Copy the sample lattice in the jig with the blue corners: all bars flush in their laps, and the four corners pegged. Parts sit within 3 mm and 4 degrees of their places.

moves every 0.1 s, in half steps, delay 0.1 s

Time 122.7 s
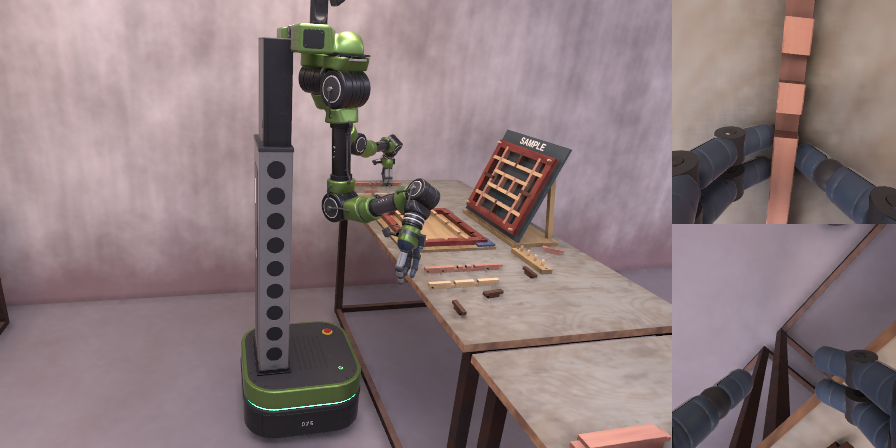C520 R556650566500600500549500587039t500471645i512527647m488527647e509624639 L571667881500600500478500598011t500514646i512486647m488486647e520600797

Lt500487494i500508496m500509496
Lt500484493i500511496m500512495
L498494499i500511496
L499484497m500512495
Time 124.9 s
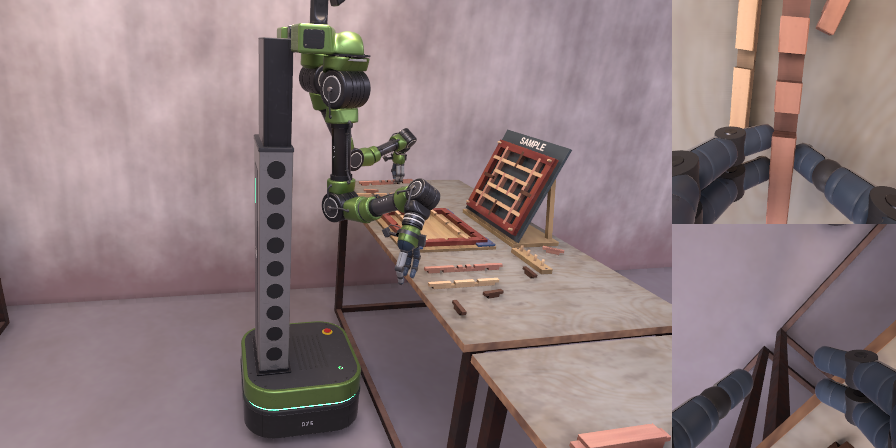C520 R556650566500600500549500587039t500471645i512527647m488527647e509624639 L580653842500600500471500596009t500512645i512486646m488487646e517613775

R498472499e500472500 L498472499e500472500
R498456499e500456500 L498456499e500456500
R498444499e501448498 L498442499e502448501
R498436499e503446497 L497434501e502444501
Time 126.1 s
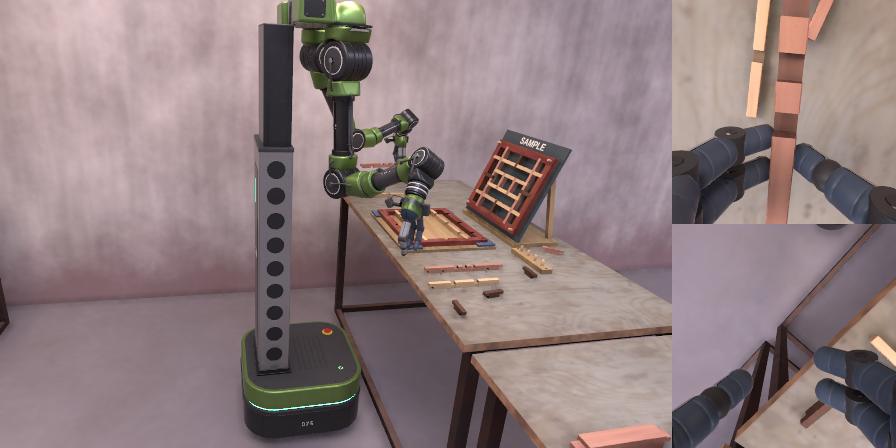C520 R556626566500600500549500587039t500471645i512527647m488527647e509600639 L580628842500600500471500596009t500512645i512486646m488487646e517589775

R498448499e500446500 L498446499e500446500
R498448499e500446500 L498446499e500446500
R498452499e499446502 L498452499t500487494i500512495e500446500
R497462501e497450503 L498462499e498450499
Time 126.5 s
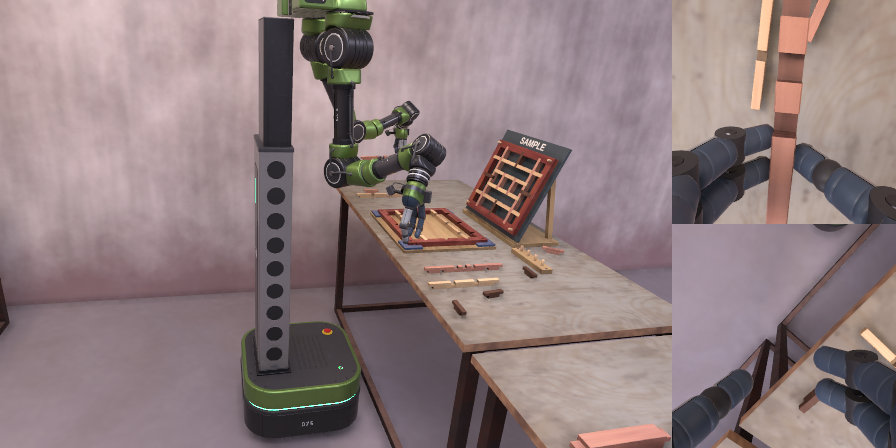C520 R556617566500600500549500587039t500471645i512527647m488527647e509591639 L580619842500600500471500596009t500512645i512486646m488487646e517580775

R497478501e497466503 L498476499e500468500
hold
hold
hold
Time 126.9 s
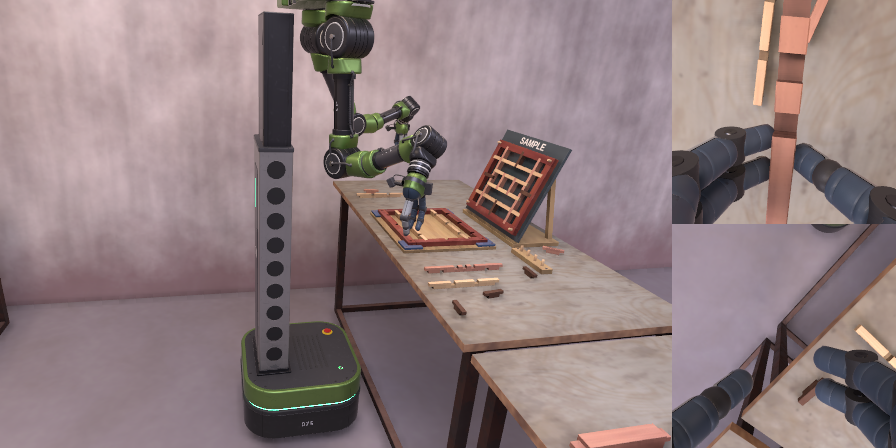C520 R556613566500600500549500587039t500471645i512527647m488527647e508587639 L580616842500600500472500596009t500512645i512487646m488487646e517576775

L500496494
L503496482
L510498454502500501500
L520502422
L531510385
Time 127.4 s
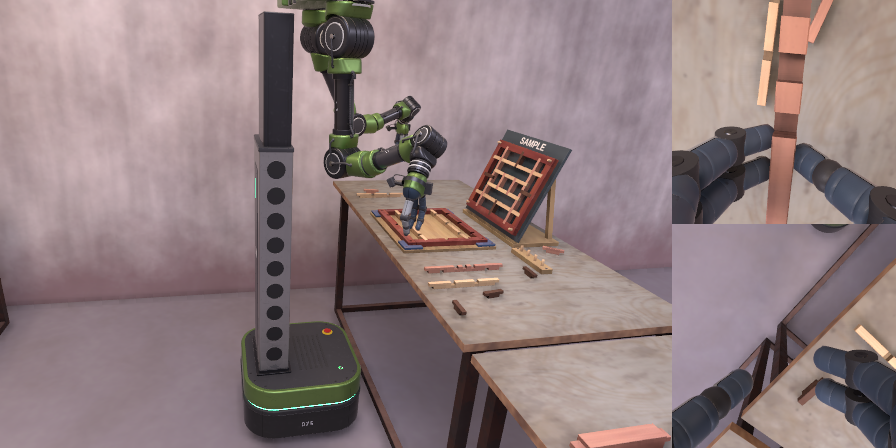C520 R556613566500600500549500587039t500471645i512527647m488527647e508587639 L581616838500600500471500596009t500512645i512487646m488487646e516577772

L538522358501500503500
L543536340
L545550335501502503500
R498498499 L546564333502504501500
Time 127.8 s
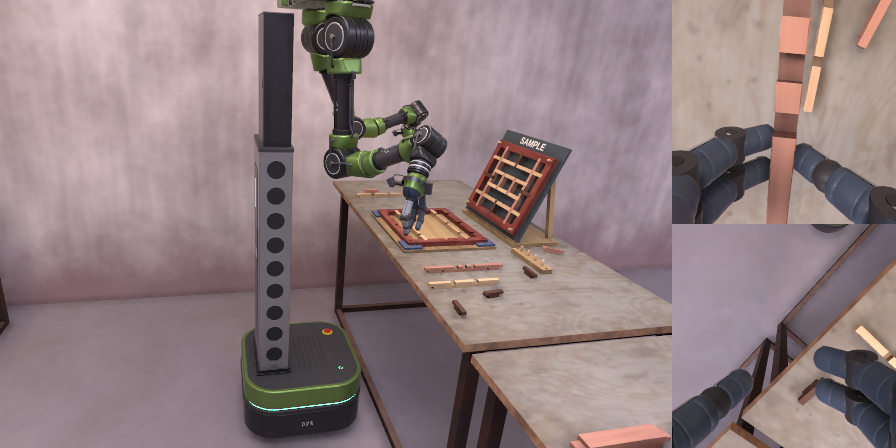C520 R556613566500600500549500587039t500471645i512527647m488527647e508587639 L588620815499600502472498596009t500512645i512487646m488487646e515579762

L546574333502504501500
L546580333502506501500
L544586332501506503500
L544586332
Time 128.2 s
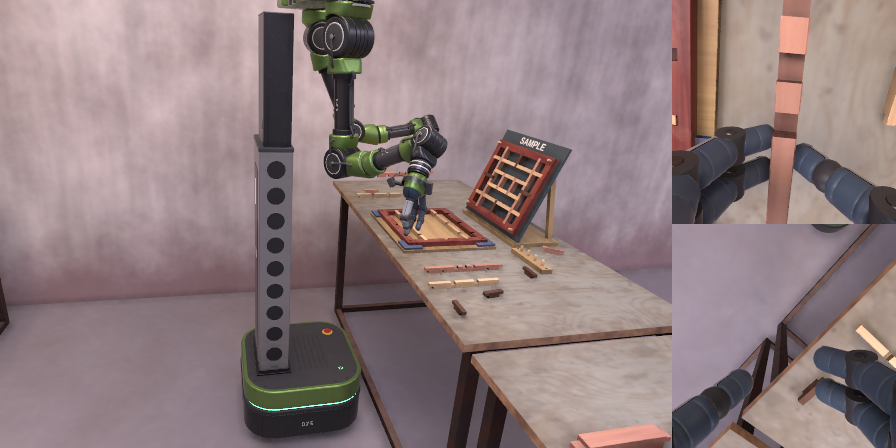C520 R556613566500600500549500587039t500471645i512527647m488527647e509587639 L596633786498600504474496597009t500512645i512487646m488487646e517579753

L544586336499504502500
L541582346500504500500
L535576363500504500500
L525568398
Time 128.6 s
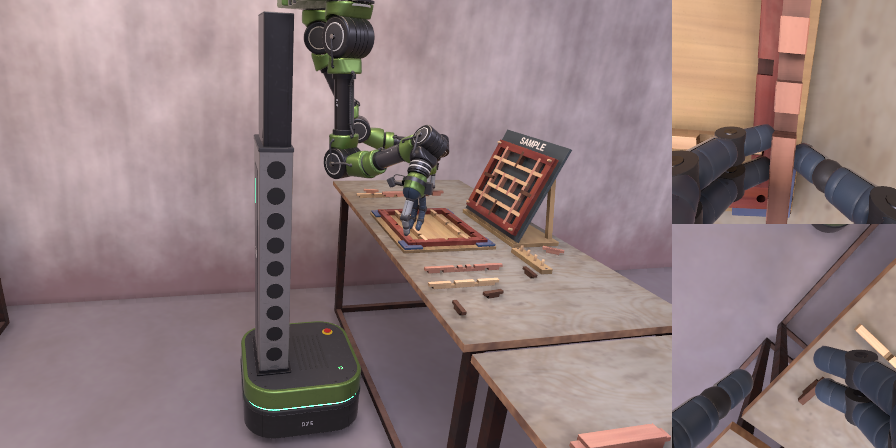C520 R556613566500600500549500587039t500471645i512527647m488527647e509587639 L604648759496600505477495597009t500512645i512487646m488487646e527575745

L517558433500502500500
L508542466
L502528486
L499514497
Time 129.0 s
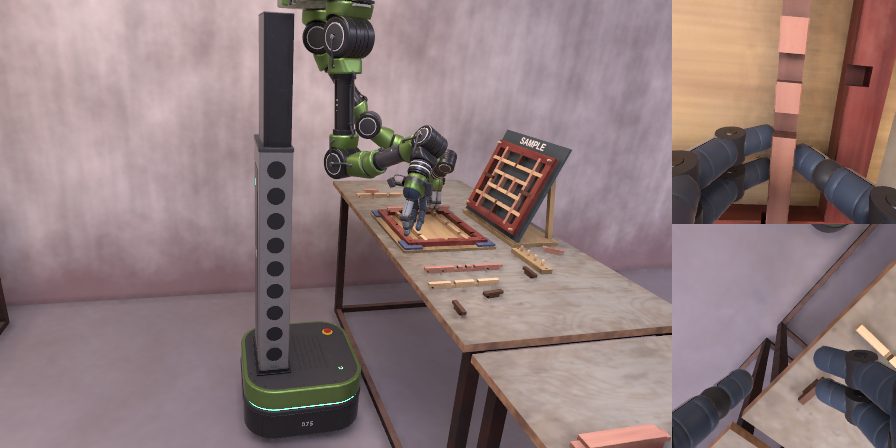C520 R556613565500600500549500587039t500471645i512527647m488527647e508587639 L607657748496600505478494597009t500512645i512487646m488487646e535570740

hold
hold
L497498501
hold
hold
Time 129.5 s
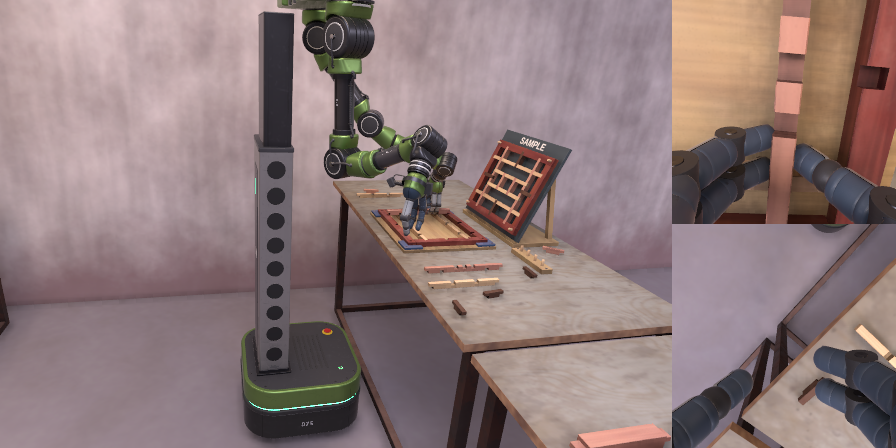C520 R556613566500600500549500587039t500471645i512527647m488527647e509587639 L607659747496600505478494597009t500512645i512487646m488487646e535569740

hold
hold
L496498505
Lt500488495m500513495
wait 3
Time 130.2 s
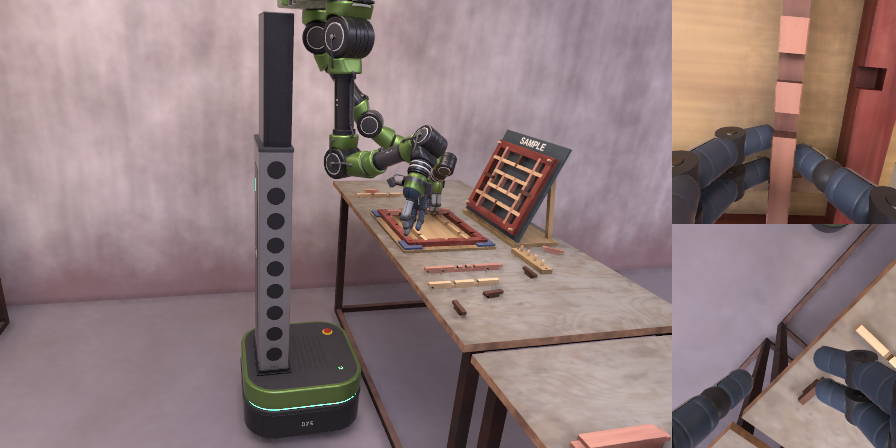C520 R556613566500600500549500587039t500471645i512527647m488527647e509587639 L607659748496600505478494597009t500512645i512487646m488487646e535569740

L498498504
L498496506
L498498506
L498502506
L498506504
L499508502
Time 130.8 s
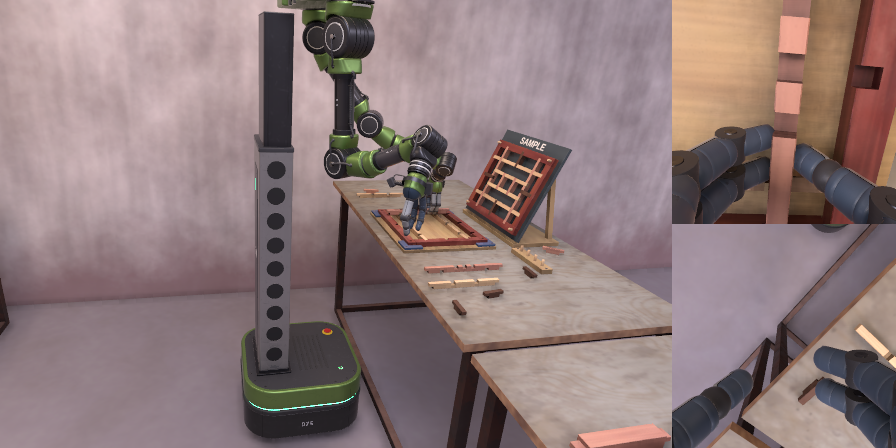C520 R556613566500600500549500587039t500471645i512527647m488527647e509587639 L607659749496600505478494597009t500512645i512487646m488487646e535569741

L504506502
L506504502
hold
L499504502
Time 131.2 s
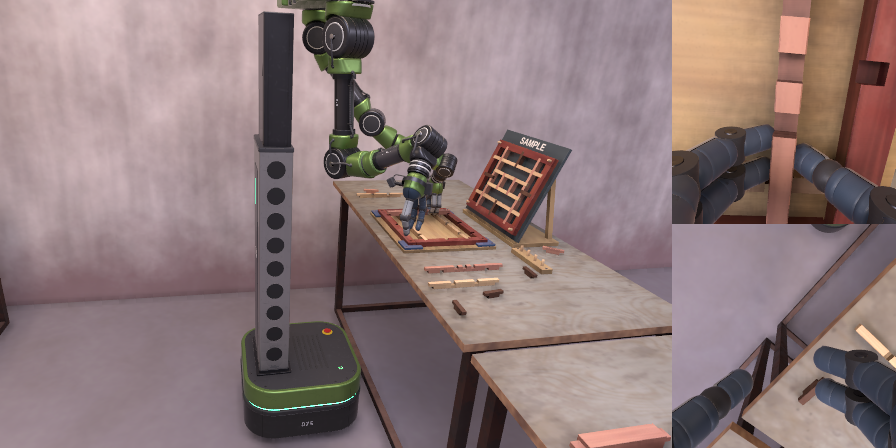C520 R556613566500600500549500587039t500471645i512527647m488527647e509587639 L608660749496600505478494597009t500513645i512487646m488487646e537568740

L497506501
L496510500
L496508498
L497504497
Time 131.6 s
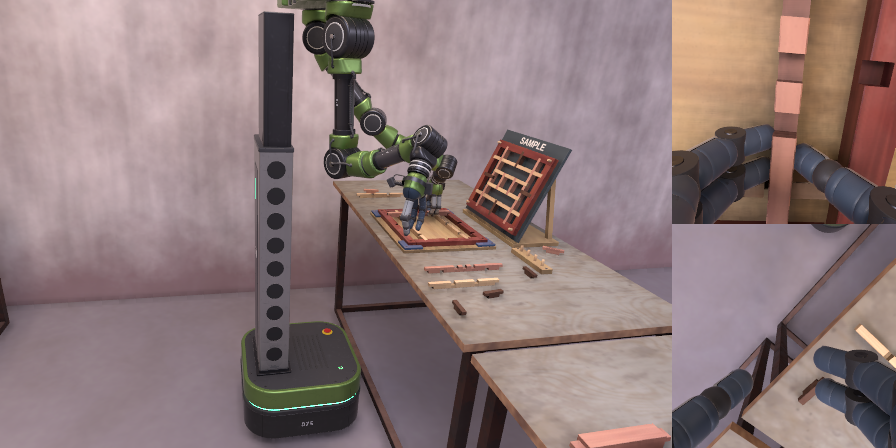C520 R556613566500600500549500587039t500471645i512527647m488527647e509587639 L608662749496600505478494597009t500513645i512487646m488487646e538567740

L500500496
L500500496498500499500
L498502499491500496500
L497506503483500495500
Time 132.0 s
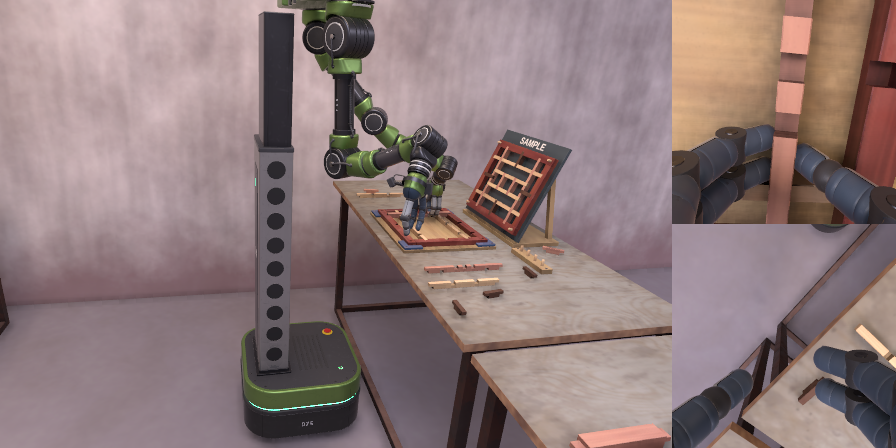C520 R556613566500600500549500587039t500471645i512527647m488527647e509587639 L608662748497600504478496597009t500513645i512487646m488488646e538567740

L495506507481500494500
L495506507484500496500
L495504507
L497502507
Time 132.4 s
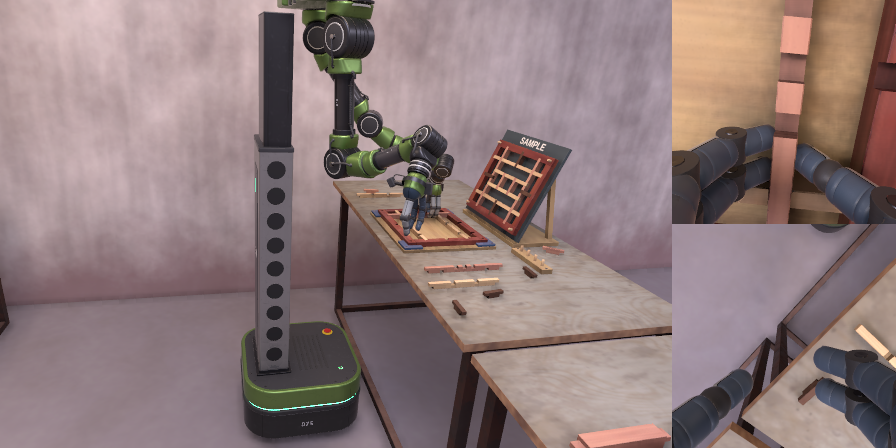C520 R556613566500600500549500587039t500471645i512527647m488527647e509587639 L608664748500600495478505597009t500513645i512487646m488487646e534570743

L498502506
L499504502
L497506501
L497506501
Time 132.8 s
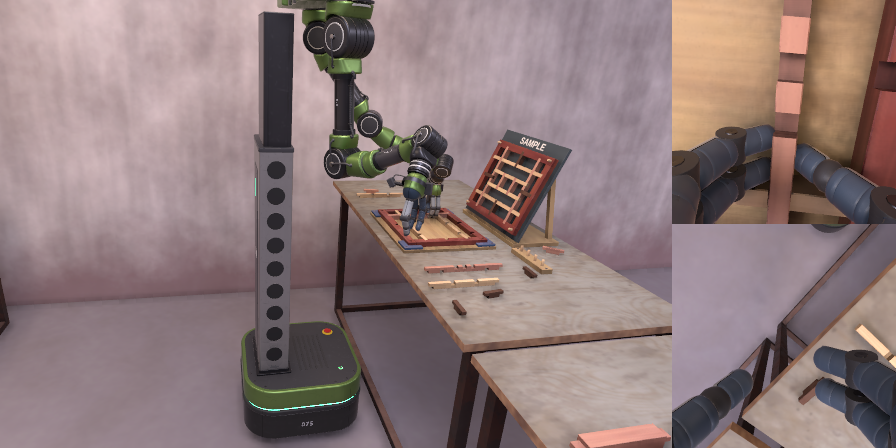C520 R556613565500600500549500587039t500471645i512527647m488527647e509587639 L608664748500600494478506597009t500513645i512487646m488487646e535570743

hold
hold
hold
Rt500504500i500496500m500496500 Lt500491497i500509496m500509496
Rt500505500i500495500m500495500 Lt500497499i500503499m500503499
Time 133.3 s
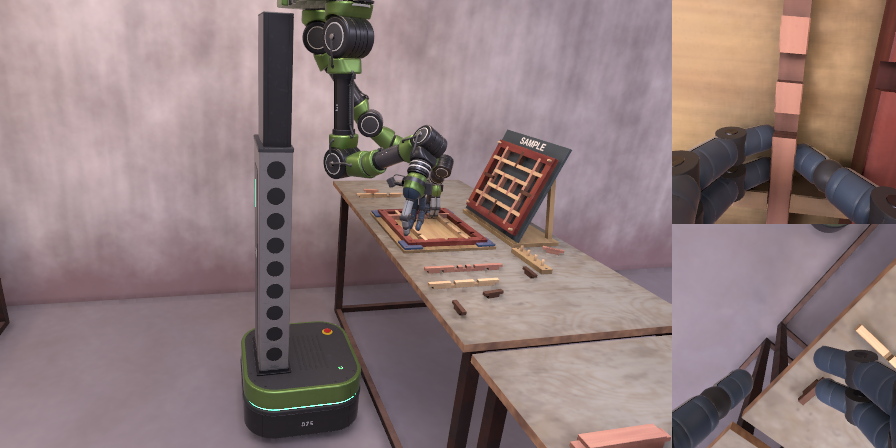C520 R556613565500600500549500587038t500472645i512527647m488527647e509587639 L608664749500600494478505597009t500513645i512487646m488487646e535569743

Rt500505500i500495500m500495500 Lt500501500i500499500m500499500
Rt500505500i500495500m500495500 Lt500502500i500498500m500498500
Rt500503499i500497499m500497499 Lt500504500i500497500m500497500
Rt500510497i500492498m500492498 Lt500505501i500496500m500496500
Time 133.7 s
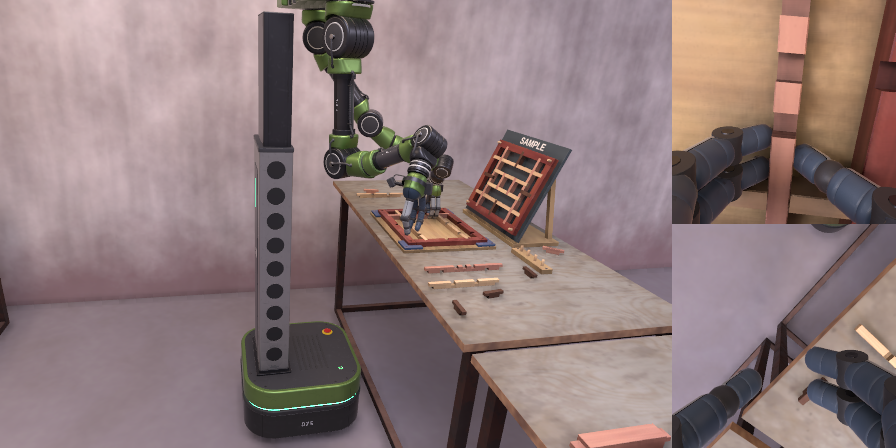C520 R556613566500600500549500587026t500478645i512521647m488521647e509587639 L608665749500600494478505597012t500513644i512484646m488484647e535569743

Rt500503499i500498499m500498499 Lt500508501i500496500m500496500
Rt500506498i500495499m500495499 Lt500509502i500498500
Rt500496502i500502501m500502501 L496502500t500509502i500499500
Lt500509502
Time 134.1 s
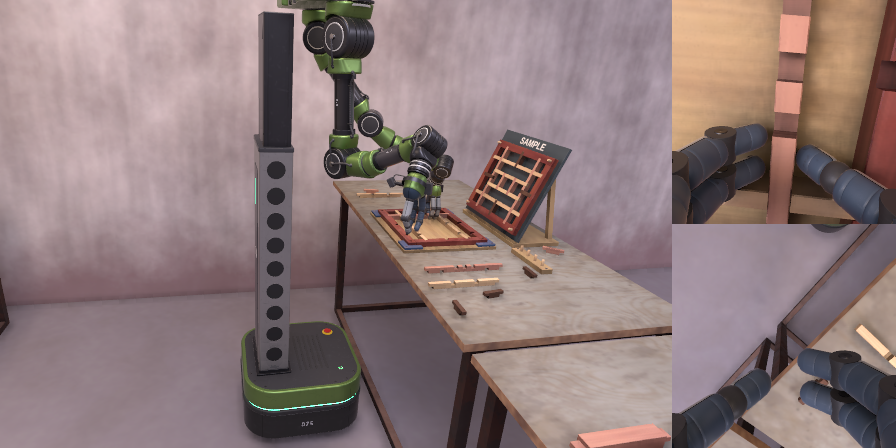C520 R556613565500600500549500587016t500484644i512517645m488517645e509587639 L608665748500600494478505597020t500518644i512481646m488481647e535569743

L496502500
R504498506500498500500 L495494502t500508502
R512500514500496500500 L496482505
R534504532500488500500 L494466508500502500500
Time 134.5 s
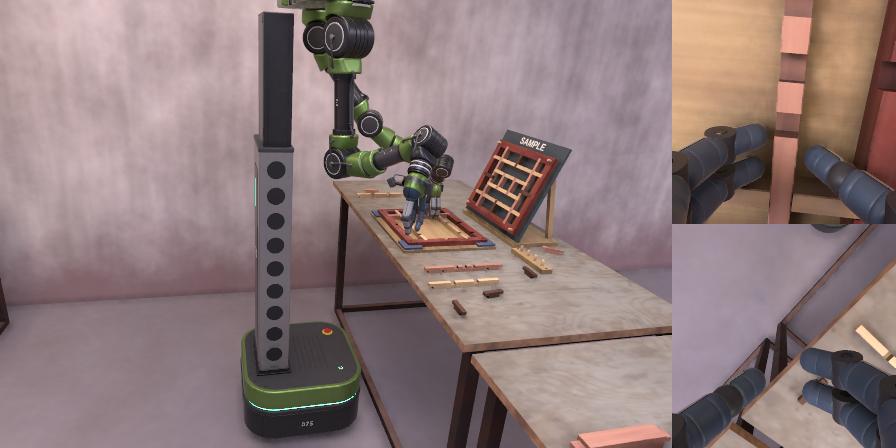C520 R557613566500600500549500587022t500479645i512519646m488519646e509587639 L608664748500600494478505597027t500525646i512481646m488480647e534570743

R558512554500478500500 L490450518500506500500t500498500
R587524577500466500500 L475440544502512501500t500495499
R607538597500458500500 L460440574502520501500
R622554607501456498500 L443450611504528500500
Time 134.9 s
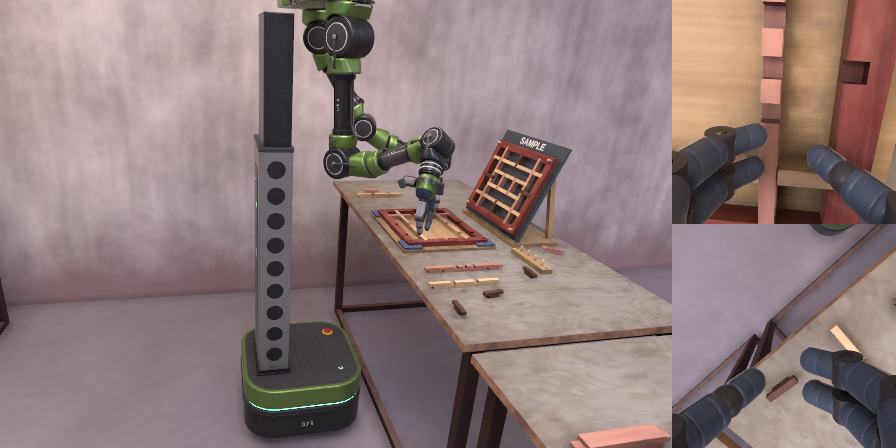C520 R570617577499600500534501594022t500479645i512519646m488519646e508587640 L605655754499600495484505599024t500522646i512481646m488480647e525576746

R628566614501454498500 L430464636504534500500
R630574615501456498500 L423480652505536498500t500499500
R632580616501456498500 L421490653505536498500
R632584616502460496500 L430496638505532498500
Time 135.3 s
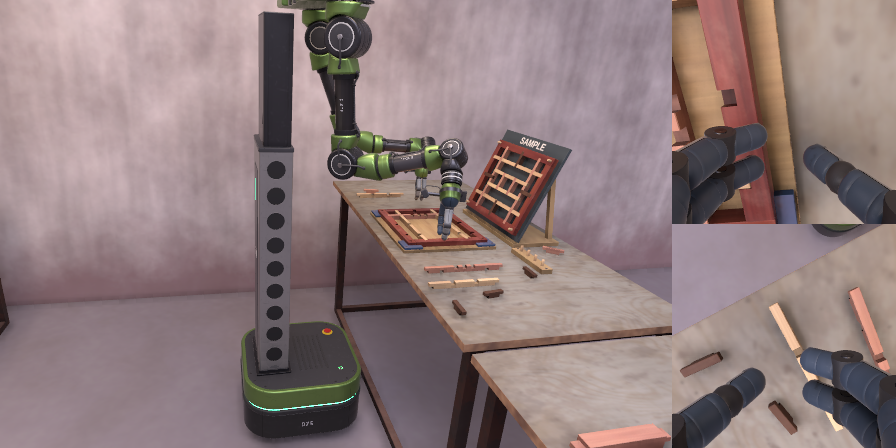C520 R592629596498600499508501600022t500479645i512519646m488519646e513587639 L594650778499600497504503600023t500521645i512481646m488480647e508583752

R632586614502462496500 L442498614507526499500
R632584614503466497500 L459500578505518498500
R630578610503468499500 L474500546
R614570600503474499500 L487500521503506499500
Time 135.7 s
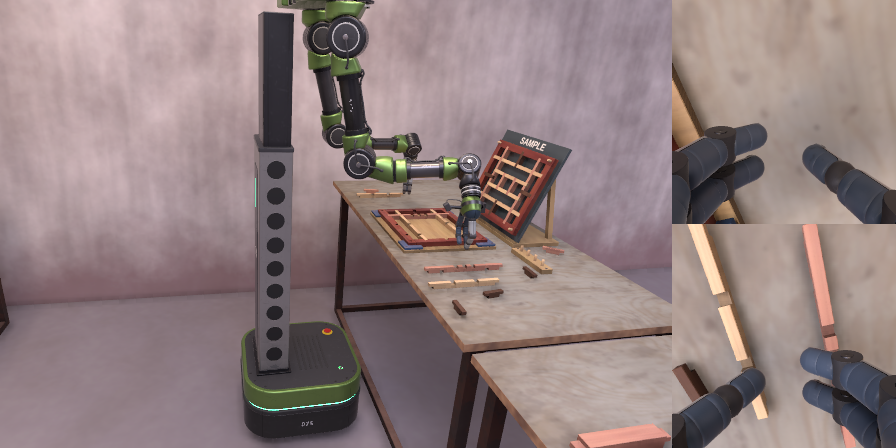C520 R614643615499600499488500599022t500479645i512519646m488519646e526585640 L586650793500600499516501599023t500521645i512481646m488480647e500585754

R595558583502480496500
R565544557502486496500
R537530535
R515516515
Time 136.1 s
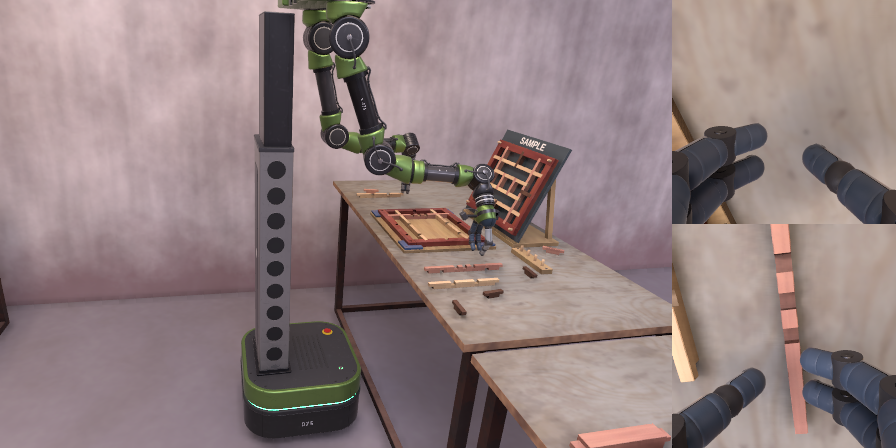C520 R627652626499600500478500598022t500479645i512519646m488519646e538581642 L585650795500600500517500598023t500521645i512481646m488480647e499585754

hold
hold
hold
hold
hold
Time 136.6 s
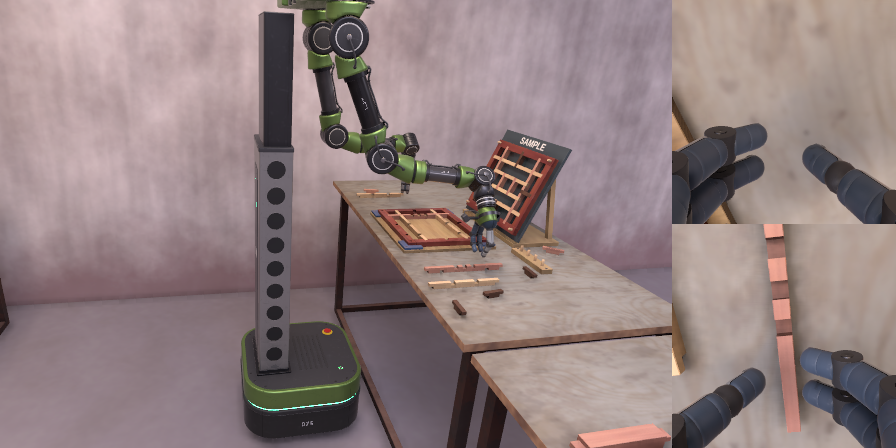C520 R628653627500600500478500597022t500479645i512519646m488519646e539581642 L585650794500600500517500598023t500521645i512481646m488480647e499585754

hold
R497498501
L498500499
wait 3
R500508500 L498498499
R500518500
R502532501
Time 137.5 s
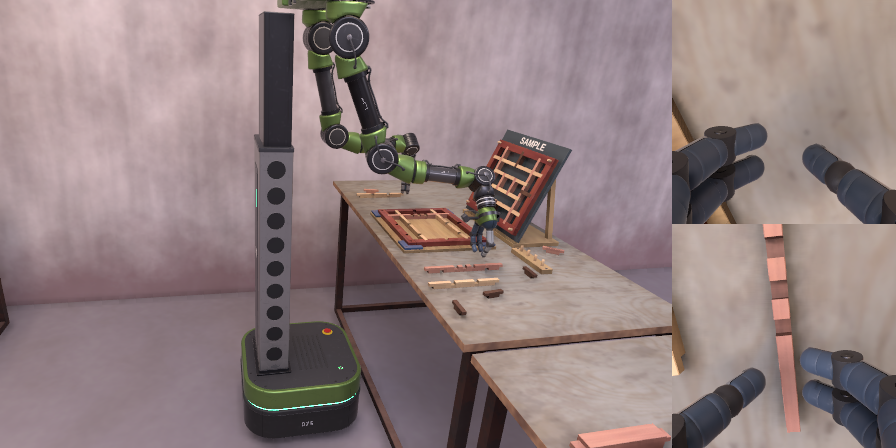C520 R628654627500600500478500597022t500479645i512519646m488519646e539581642 L585650794500600500517500598023t500521645i512481646m488480647e499585754

R501540503500498500500
R501544503
R499544502
R499542502
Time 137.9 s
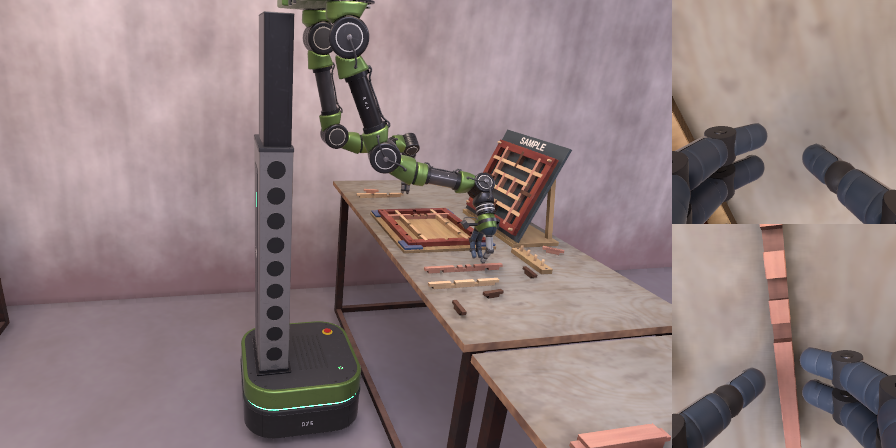C520 R629661628500600500477500597022t500479645i512519646m488519646e542580642 L585650794500600500517500598023t500521645i512481646m488480647e499585754

R497538501
R497528501
R498520499
hold
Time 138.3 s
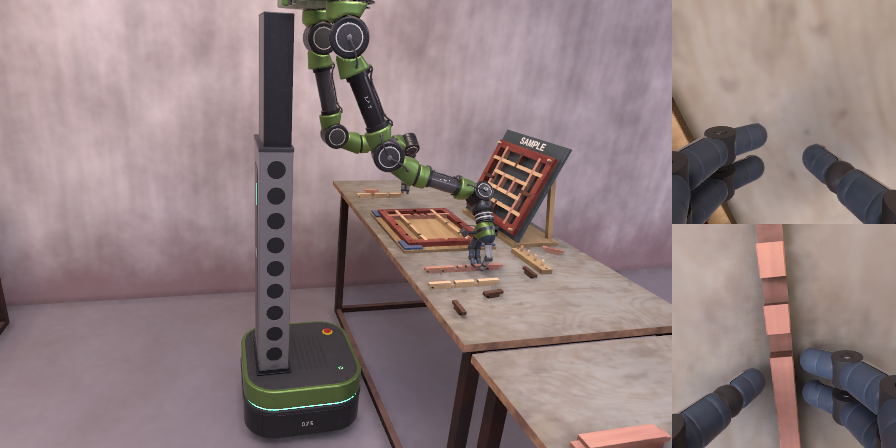C520 R629667628500600500477500597022t500479645i512519646m488519646e544579642 L585650794500600500517500598023t500521645i512481646m488480647e499585754

R498504499
hold
hold
Rt500504500i500497500m500497500
Ri500496500m500496500
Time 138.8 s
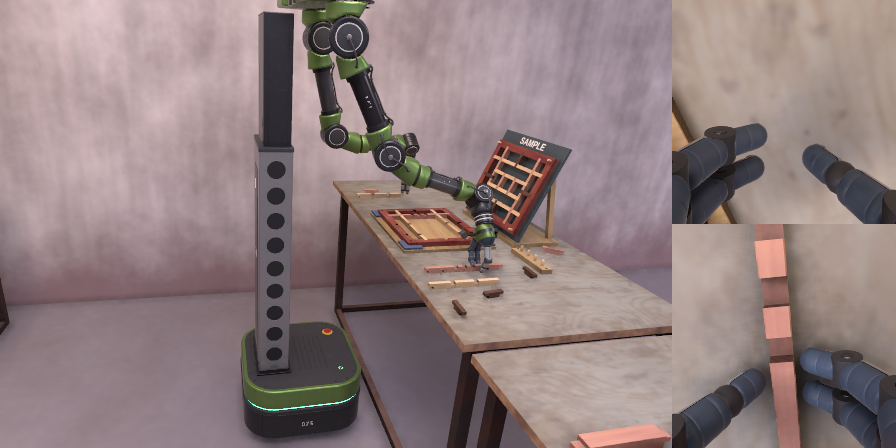C520 R629668628500600500477500597021t500480645i512518646m488518646e545579642 L585650794500600500517500598023t500521645i512481646m488480647e499585754

Rt500505500i500496500m500496500
Rt500505500i500496500m500496500
Rt500505500i500496500m500496500
Rt500505500i500496500m500496500
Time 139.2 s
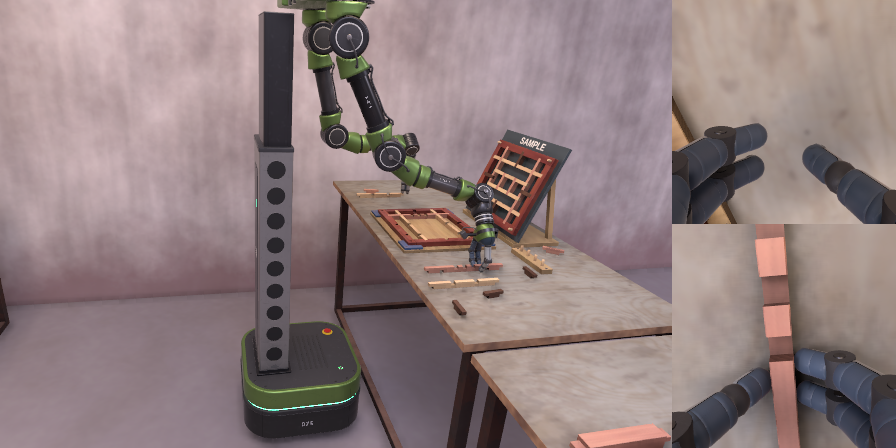C520 R629667627500600500477500597012t500485646i512514647m488514647e545579642 L585650794500600500517500598023t500521645i512481646m488480647e499585754

Rt500501500i500499500m500500501
Rt500506497i500496498m500496498
Rt500511495i500492497m500492497
Rt500515493i500489495m500489495
hold
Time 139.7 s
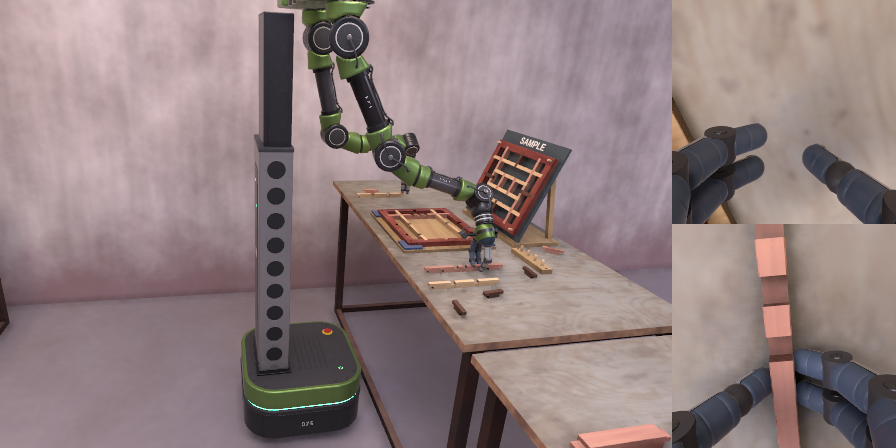C520 R629668628500600500477500597009t500486645i512513646m488513646e545579642 L585650794500600500517500598023t500521645i512481646m488480647e499585754

R496490498i500489496
R496478500
R497458507
R497446518
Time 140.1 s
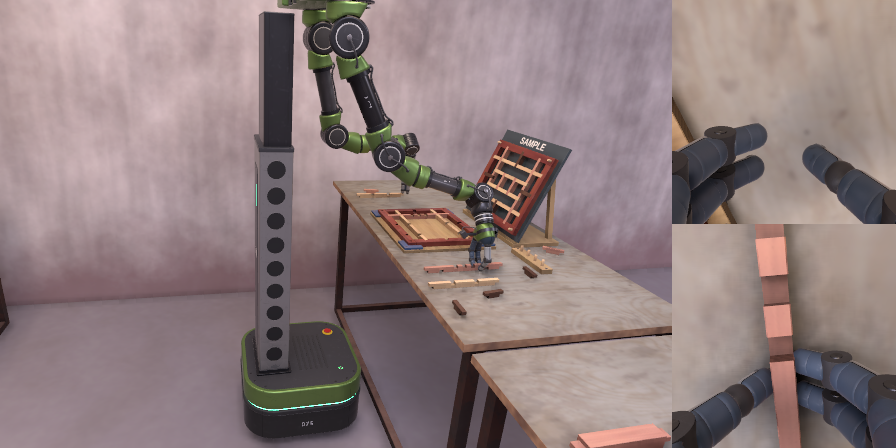C520 R628666628500600500477500597009t500487644i512513646m488513646e543579643 L585650794500600500517500598023t500521645i512481646m488480647e499585754

R493436549
R488438582497500501500
R483450623
R480464652496500500500
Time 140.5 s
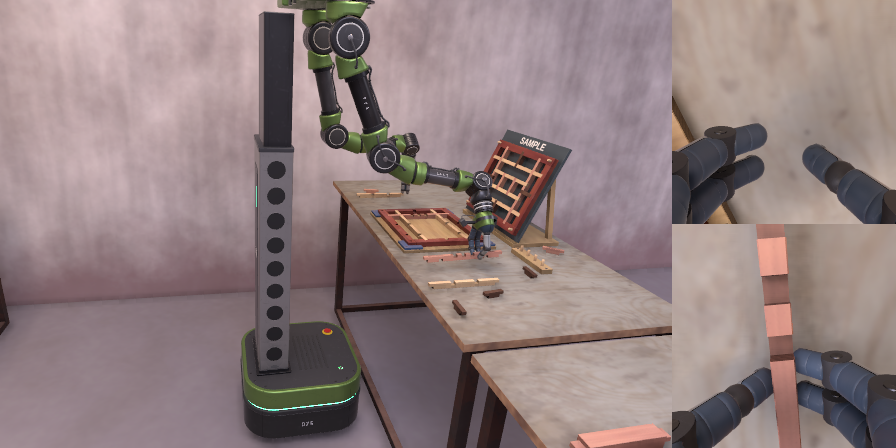C520 R627656637500600499477501597009t500487644i512513646m488513646e539581646 L585650794500600500517500598023t500521645i512481646m488480647e499585754

R477480670496500500500
R476490676495500502500
R476496676
R477500670497500503500
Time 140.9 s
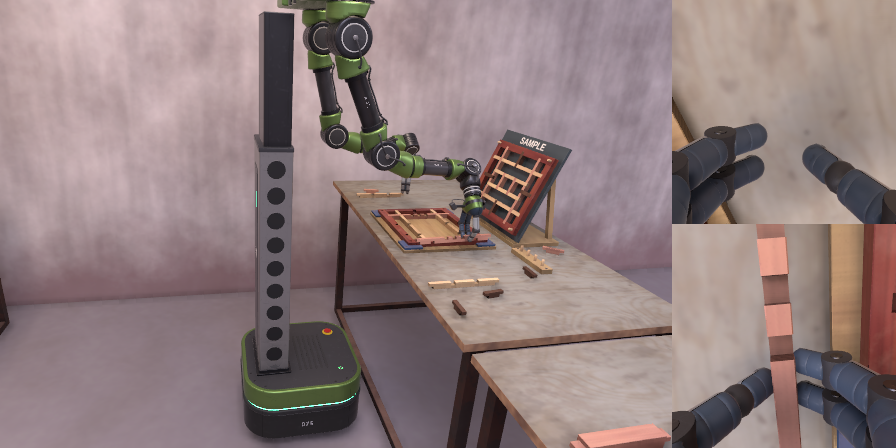C520 R624653665500600496477504597009t500487644i512513646m488513646e541579656 L585650794500600500517500598023t500521645i512481646m488480647e499585754

R480508648
R483514619497502501500
R488520575
R494522541
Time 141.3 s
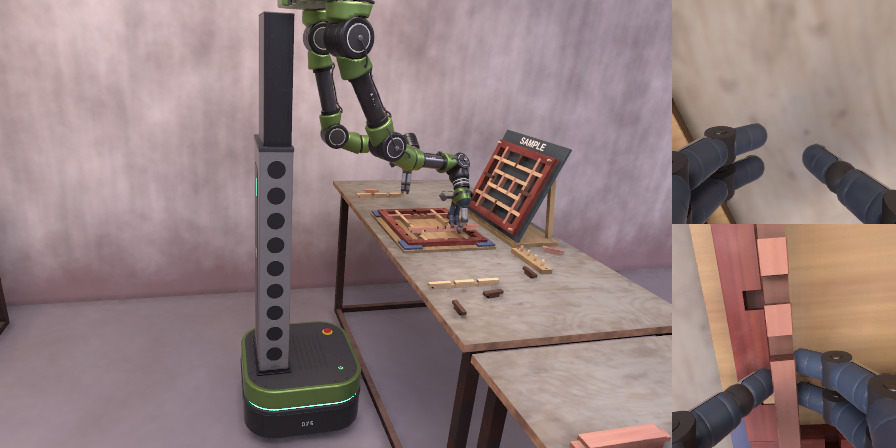C520 R621655689499600494477506597009t500487644i512513646m488513646e547574667 L585650794500600500517500598023t500521645i512481646m488480647e499585754

R496520516
R497516503
Rt500512495i500488495m500489496
R498502499
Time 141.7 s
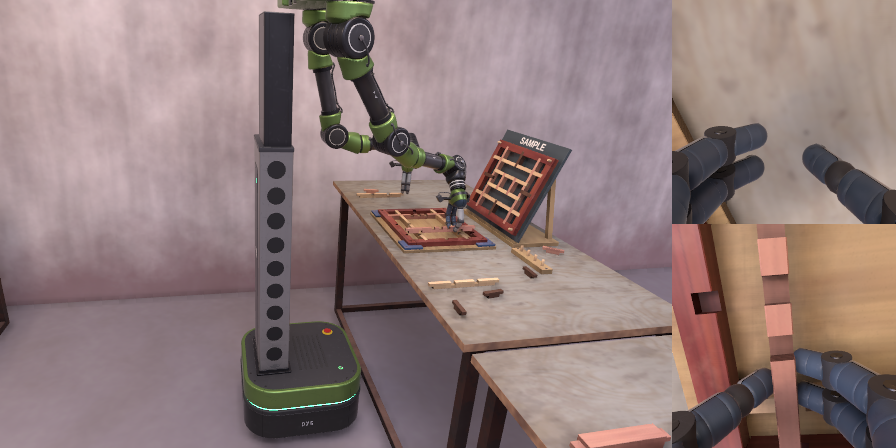C520 R620658692499600494478506597009t500487644i512513646m488513646e549572669 L585650794500600500517500598023t500521645i512481646m488480647e499585754

hold
hold
hold
R500500500501496503500
R502502501501494503500
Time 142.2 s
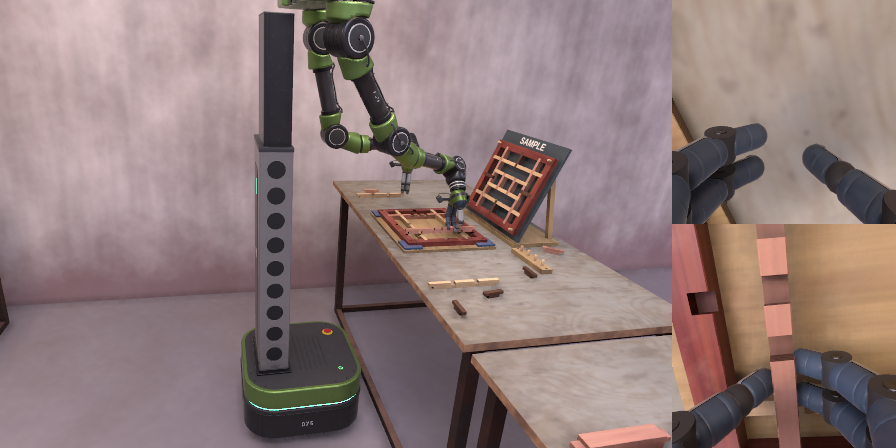C520 R620658692499600494478506597009t500487644i512513646m488513646e549572669 L585650794500600500517500598023t500521645i512481646m488480647e499585754

hold
R500502500
R500502500
R498504499
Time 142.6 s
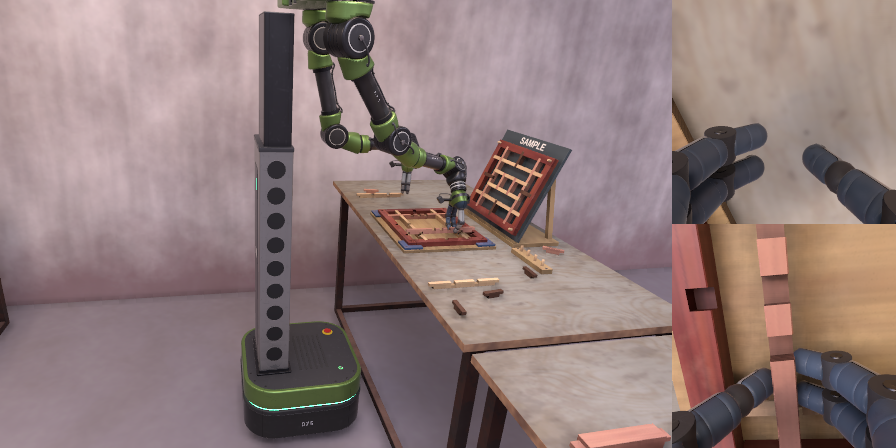C520 R621659693498600494475505597009t500487644i512513646m488513646e550571669 L585650794500600500517500598023t500521645i512481646m488480647e499585754

R498506499
R499508497
R504506500
R506504500
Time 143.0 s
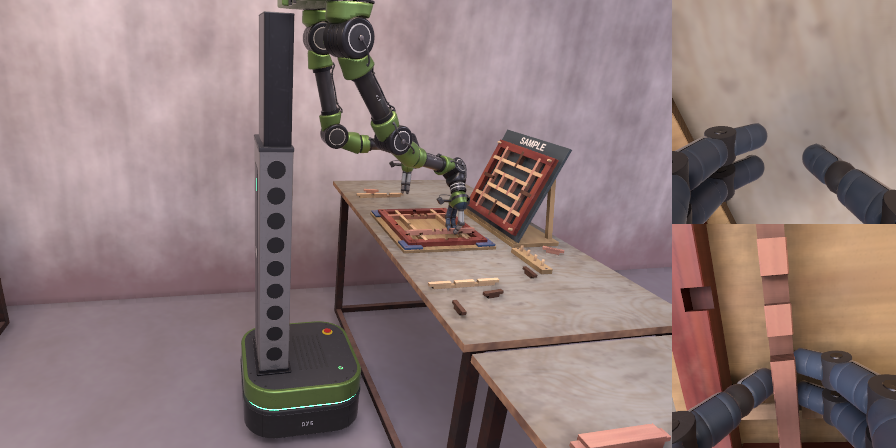C520 R621660693498600494475505597009t500487644i512513646m488513646e551570670 L585650794500600500517500598023t500521645i512481646m488480647e499585754

R504506500
R501504498
R498506499501500498500
R496508498
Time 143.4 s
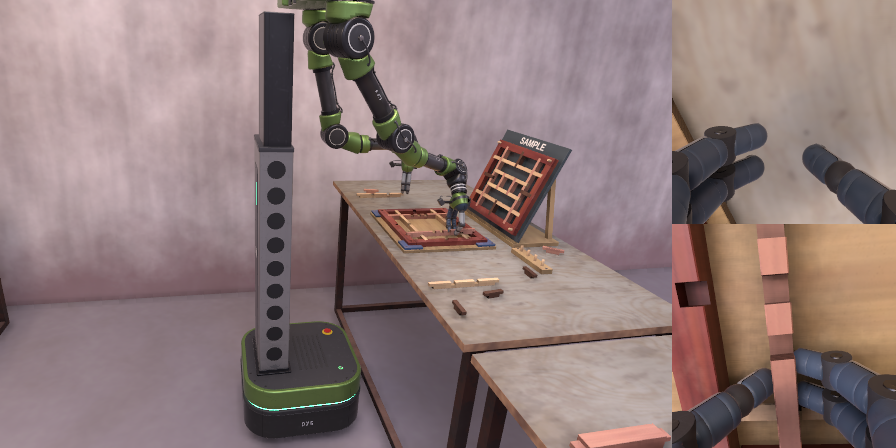C520 R622661693498600494475505597009t500487644i512513646m488513646e552570671 L585650794500600500517500598023t500521645i512481646m488480647e499585754

R496508500
R497504503
hold
R498502504502500501500
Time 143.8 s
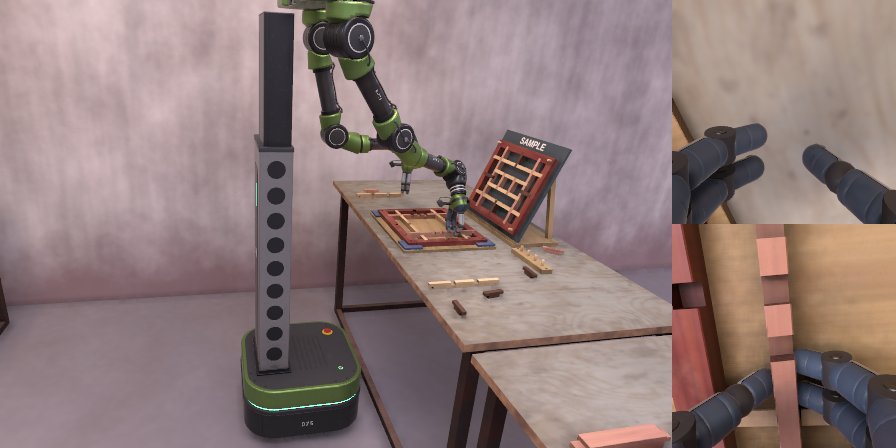C520 R621663693499600494475505597009t500487644i512513646m488513646e552569671 L585650794500600500517500598023t500521645i512481646m488480647e499585754

R497502501510500502500
R496504498518500503500
R496506494518500503500
R497506492514500504500
